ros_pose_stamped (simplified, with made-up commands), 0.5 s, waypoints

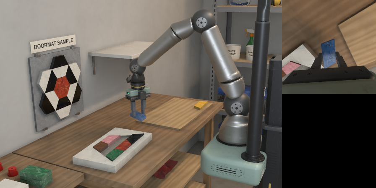R 486 77 940, 0 0 -100, -45 -89 0, 44. Camera -307 1464 1490, 47 -84 -28, -88 -48 -2
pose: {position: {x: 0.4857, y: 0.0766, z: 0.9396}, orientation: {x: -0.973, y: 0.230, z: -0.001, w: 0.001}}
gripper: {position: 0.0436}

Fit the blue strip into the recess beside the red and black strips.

pose: {position: {x: 0.4781, y: 0.1524, z: 0.9396}, orientation: {x: -0.992, y: -0.127, z: -0.002, w: 0.000}}
gripper: {position: 0.0336}
